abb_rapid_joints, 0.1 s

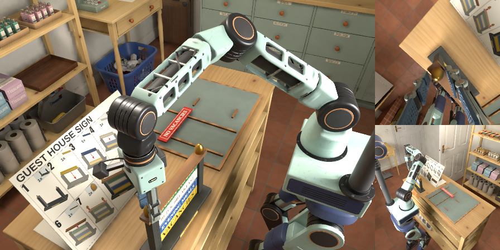R joints -16 55 73 76 -51 85 -156, 370 457 218, -1 0 -100, 86 -50 -1, 38. Torso joints 393. Base. Camera 91 802 860, 34 -67 -66, -90 -44 -1
MoveAbsJ [-15.6,54.9,73.2,75.7,-51.4,85.3,-155.6], vmax, fine, tool0;
g_MoveTo 37.5;
Set_torso [393.2];
Set_base [0.0,0.0,0.0];

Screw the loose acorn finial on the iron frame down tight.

MoveAbsJ [-15.6,54.9,73.2,75.6,-51.3,85.2,-155.6], vmax, fine, tool0;
g_MoveTo 13.5;
Set_base [0.0,-0.1,0.0];
